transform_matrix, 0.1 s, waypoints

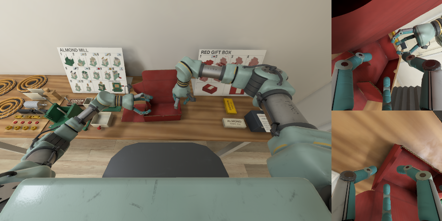R 517 -81 92, -1 3 -100, -6 100 3, 53, tips 0 -34 146, 30 17 146, -29 17 146. L 510 100 99, 16 -94 -30, 5 -30 95, 77, tips 0 47 147, 40 -23 146, -40 -23 147. Base. Head 0 55. Camera 95 1 617, 57 0 -82, 0 -100 0
right matrix: -0.998 -0.059 -0.005 0.517 -0.059 0.998 0.027 -0.081 0.004 0.027 -1.000 0.092; gripper: 0.053; thumb: 0.000 -0.034 0.146; index: 0.030 0.017 0.146; middle: -0.029 0.017 0.146
left matrix: 0.987 0.045 0.155 0.510 0.162 -0.298 -0.941 0.100 0.004 0.953 -0.302 0.099; gripper: 0.077; thumb: 0.000 0.047 0.147; index: 0.040 -0.023 0.146; middle: -0.040 -0.023 0.147
base: 0.000 0.000 0.000
head: -0.002 0.961

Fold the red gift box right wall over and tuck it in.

right matrix: -0.998 -0.057 -0.023 0.518 -0.060 0.976 0.208 -0.091 0.011 0.209 -0.978 0.103; gripper: 0.050; thumb: 0.000 -0.033 0.147; index: 0.029 0.017 0.146; middle: -0.028 0.016 0.147
left matrix: 0.987 0.059 0.150 0.510 0.161 -0.303 -0.939 0.101 -0.010 0.951 -0.309 0.089; gripper: 0.092; index: 0.047 -0.042 0.145; middle: -0.040 -0.029 0.146
base: 0.000 0.000 -0.001
head: 0.001 0.960
